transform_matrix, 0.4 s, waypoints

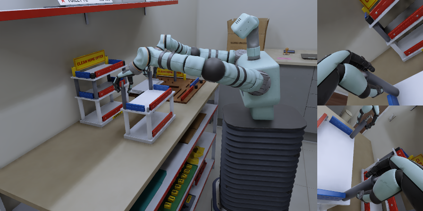R 602 83 1133, 10 8 -99, 70 71 13, 32, tips 13 17 105, 18 62 106, 3 62 105. L 673 337 1134, 15 -1 -99, -99 1 -15, 33, tips 12 -17 105, 18 -62 106, 3 -62 106. Base. Camera 307 1326 1507, 19 -90 -40, -98 -18 -5
right matrix: -0.711 0.696 0.103 0.602 0.703 0.706 0.084 0.083 -0.014 0.132 -0.991 1.133; gripper: 0.032; thumb: 0.013 0.017 0.105; index: 0.018 0.062 0.106; middle: 0.003 0.062 0.105
left matrix: -0.009 -0.988 0.151 0.673 -1.000 0.008 -0.006 0.337 0.005 -0.151 -0.988 1.134; gripper: 0.033; thumb: 0.012 -0.017 0.105; index: 0.018 -0.062 0.106; middle: 0.003 -0.062 0.106
base: 0.000 0.000 0.000

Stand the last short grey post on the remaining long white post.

right matrix: -0.698 0.707 0.111 0.605 0.716 0.693 0.085 0.072 -0.017 0.139 -0.990 1.177; gripper: 0.033; middle: 0.004 0.062 0.105
left matrix: -0.009 -0.988 0.151 0.673 -1.000 0.008 -0.006 0.338 0.005 -0.151 -0.988 1.156; index: 0.018 -0.063 0.106; middle: 0.003 -0.063 0.105
